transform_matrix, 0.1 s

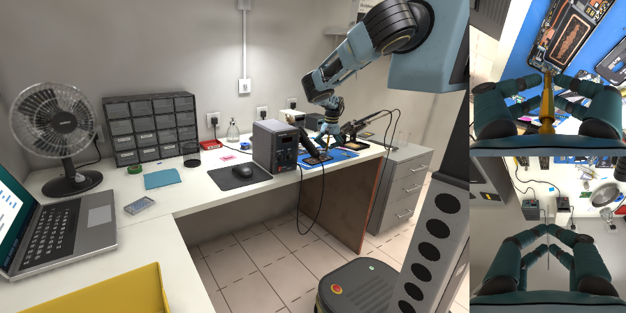R 473 -220 1169, 57 0 -82, 0 100 0, 0, tips 19 -7 130, 19 6 130, -19 9 130, -19 -7 131. L 430 -41 788, 0 0 -100, 86 52 0, 13, tips 19 15 109, 19 -15 109, -19 -14 109, -19 15 109. Base. Camera -331 857 1214, 82 -42 -39, -46 -89 -2
right matrix: -0.820 -0.003 0.572 0.473 -0.002 1.000 0.002 -0.220 -0.572 0.000 -0.820 1.169; gripper: 0.000; thumb: 0.019 -0.007 0.130; index: 0.019 0.006 0.130; middle: -0.019 0.009 0.130; ring: -0.019 -0.007 0.131
left matrix: -0.517 0.856 -0.002 0.430 0.856 0.517 0.004 -0.041 0.004 0.000 -1.000 0.788; gripper: 0.013; thumb: 0.019 0.015 0.109; index: 0.019 -0.015 0.109; middle: -0.019 -0.014 0.109; ring: -0.019 0.015 0.109
base: 0.000 0.000 0.000

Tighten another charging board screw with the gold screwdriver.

right matrix: -0.820 -0.003 0.572 0.473 -0.003 1.000 0.001 -0.220 -0.572 -0.001 -0.820 1.169; thumb: 0.019 -0.005 0.129; index: 0.019 0.003 0.129; middle: -0.019 0.004 0.129; ring: -0.019 -0.003 0.129
left matrix: -0.937 0.348 0.003 0.439 0.348 0.937 0.001 -0.031 -0.003 0.002 -1.000 0.785; index: 0.019 -0.015 0.110; ring: -0.019 0.014 0.108
